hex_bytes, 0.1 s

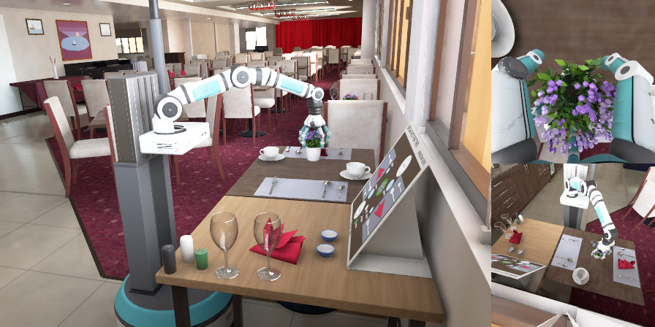R 333 517 1958, 0 100 0, -34 0 94, 134, tips 0 -79 146, 68 -18 147, 41 61 146, -42 60 146, -54 -14 146. Base. Camera 659, -1 30 95, 100 4 0

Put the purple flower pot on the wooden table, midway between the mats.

8048048278008008003FB800800800800800800800800800800800800800800800800800800
